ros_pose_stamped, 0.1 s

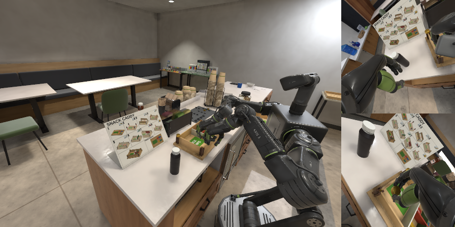R 487 96 353, 0 0 -100, 99 14 0, 22, tips 14 27 124, 25 63 125, 6 65 125, -10 43 56, -22 42 51. L 425 286 452, 0 0 -100, -100 1 0, 21, tips 15 -29 124, 24 -64 125, 6 -65 125, -10 -40 66, -21 -40 60. Base. Camera 430 922 888, 30 -85 -43, -93 -35 4
right_pose: {position: {x: 0.4867, y: 0.0956, z: 0.3532}, orientation: {x: 0.657, y: 0.754, z: 0.000, w: 0.001}}
right_gripper: {position: 0.0218}
right_thumb: {thumb_x: 0.0137, thumb_y: 0.0270, thumb_z: 0.1238}
right_index: {index_x: 0.0245, index_y: 0.0630, index_z: 0.1255}
right_middle: {middle_x: 0.0056, middle_y: 0.0645, middle_z: 0.1254}
right_ring: {ring_x: -0.0104, ring_y: 0.0432, ring_z: 0.0559}
right_little: {little_x: -0.0224, little_y: 0.0422, little_z: 0.0508}
left_pose: {position: {x: 0.4249, y: 0.2863, z: 0.4520}, orientation: {x: -0.703, y: 0.711, z: 0.000, w: 0.002}}
left_gripper: {position: 0.0206}
left_thumb: {thumb_x: 0.0152, thumb_y: -0.0289, thumb_z: 0.1242}
left_index: {index_x: 0.0240, index_y: -0.0644, index_z: 0.1248}
left_middle: {middle_x: 0.0064, middle_y: -0.0647, middle_z: 0.1251}
left_ring: {ring_x: -0.0099, ring_y: -0.0404, ring_z: 0.0657}
left_little: {little_x: -0.0214, little_y: -0.0395, little_z: 0.0596}
base: {forward: 0.0000, left: 0.0000, turn_left: 0.000}

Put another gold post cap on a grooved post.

right_pose: {position: {x: 0.4805, y: 0.1239, z: 0.3490}, orientation: {x: 0.640, y: 0.768, z: 0.005, w: 0.002}}
right_gripper: {position: 0.0069}
right_thumb: {thumb_x: 0.0167, thumb_y: 0.0474, thumb_z: 0.1173}
right_index: {index_x: 0.0223, index_y: 0.0513, index_z: 0.1216}
right_middle: {middle_x: 0.0055, middle_y: 0.0551, middle_z: 0.1220}
right_ring: {ring_x: -0.0107, ring_y: 0.0427, ring_z: 0.0556}
right_little: {little_x: -0.0220, little_y: 0.0423, little_z: 0.0509}
left_pose: {position: {x: 0.4249, y: 0.2863, z: 0.4523}, orientation: {x: -0.703, y: 0.711, z: 0.000, w: 0.002}}
left_thumb: {thumb_x: 0.0151, thumb_y: -0.0283, thumb_z: 0.1243}
left_index: {index_x: 0.0245, index_y: -0.0653, index_z: 0.1249}
left_middle: {middle_x: 0.0063, middle_y: -0.0650, middle_z: 0.1251}
left_ring: {ring_x: -0.0099, ring_y: -0.0403, ring_z: 0.0655}
left_little: {little_x: -0.0208, little_y: -0.0396, little_z: 0.0589}
base: {forward: 0.0001, left: 0.0001, turn_left: 0.000}
